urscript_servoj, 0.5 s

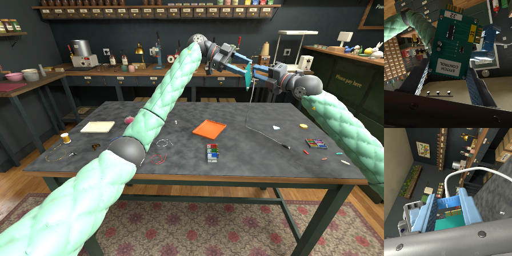R joints 44 51 -21 110 -119 31 -108, 886 -345 337, 86 51 8, 28 -33 -90, 34. L joints 74 -6 -33 63 -75 91 103, 838 -275 366, -44 -84 -32, 73 -54 42, 59. Torso joints 582. Camera 154 -13 511, 86 -7 -51, -8 -100 0
servoj([0.7685, 0.8959, -0.3610, 1.9178, -2.0729, 0.5349, -1.8825]) # right
rq_move(175) # right
servoj([1.2941, -0.1099, -0.5718, 1.0971, -1.3025, 1.5807, 1.7949]) # left
rq_move(119) # left
set_torso([0.582])

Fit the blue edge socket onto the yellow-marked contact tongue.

servoj([0.7523, 0.8816, -0.3525, 1.9249, -2.0967, 0.5211, -1.8712]) # right
rq_move(255) # right
rq_move(141) # left
